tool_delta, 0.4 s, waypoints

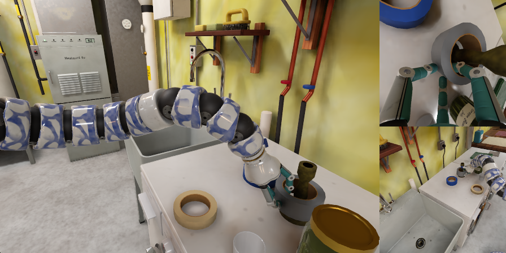R 234 399 445, 53 85 4, 51 -28 -82, 25, tips 0 -20 145, 19 11 145, -17 10 145. Camera 465, 0 40 92, 100 1 0

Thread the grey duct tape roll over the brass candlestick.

R496498513500501500485t500502499i492494496m504500499
